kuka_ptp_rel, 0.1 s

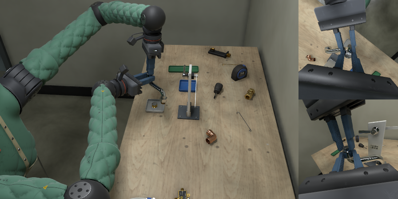R joints 97 -2 -93 115 9 -59 92, 534 458 168, 54 83 -13, 84 -54 1, 26. L joints -41 99 64 121 116 -103 -103, 538 464 198, -6 -13 -99, -57 82 -7, 22. Torso joints 487. Base. Camera 919 -499 874, -30 72 -62, 94 34 -5

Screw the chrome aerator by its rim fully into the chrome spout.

R: GRIP(1.4)
L: PTP_REL {A1 0.19, A2 0.00, A3 -0.19, A4 -0.04, A5 0.10, A6 0.00, A7 -11.86}
L: GRIP(0.4)
